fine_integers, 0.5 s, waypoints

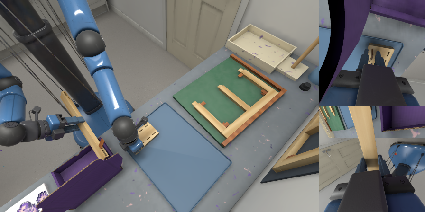R 446 -80 149, 0 71 -70, 0 -70 -71, 36. L 656 47 53, 0 0 -100, -100 -3 0, 22. Base. Camera 903 15 776, -40 30 -86, 65 76 -4
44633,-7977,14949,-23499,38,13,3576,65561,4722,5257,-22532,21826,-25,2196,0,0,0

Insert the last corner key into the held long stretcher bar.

44642,-7982,14973,-23492,38,13,2567,65505,4785,5319,-22522,21817,-48,0,-2,11,3
